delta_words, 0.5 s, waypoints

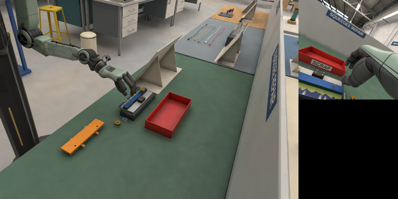R -45 579 870, 50 85 -17, 68 -51 -52, 38, tips 20 27 149, 31 84 150, 8 84 150, -13 48 80. Base. Camera 712, 6 57 82, 100 -10 0

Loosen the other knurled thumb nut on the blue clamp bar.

R right 60 down 14 away 122 tipaway 13 cw 17 tipleft 18 close 1t500500500m500500500r500500500 B500500500
